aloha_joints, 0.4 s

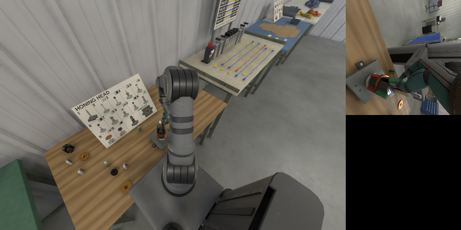R joints 48 30 16 104 -4 88 137, 308 -154 165, 10 50 -86, -99 -1 -13, 0, tips 13 31 104, 14 49 105, 6 37 54. Torso joints 577. Base. Camera -8 105 762, 42 -43 -80, -72 -70 0
[0.842, 0.518, 0.271, 1.810, -0.073, 1.532, 2.393, 0.00, 0.013, 0.031, 0.104, 0.014, 0.049, 0.105, 0.006, 0.037, 0.054, 0.577, 0.000, 0.000, 0.000]

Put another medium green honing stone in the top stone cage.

[0.805, 0.577, 0.258, 1.755, -0.097, 1.594, 2.445, 0.00, 0.014, 0.038, 0.102, 0.015, 0.043, 0.103, 0.006, 0.037, 0.054, 0.577, 0.000, 0.000, 0.000]
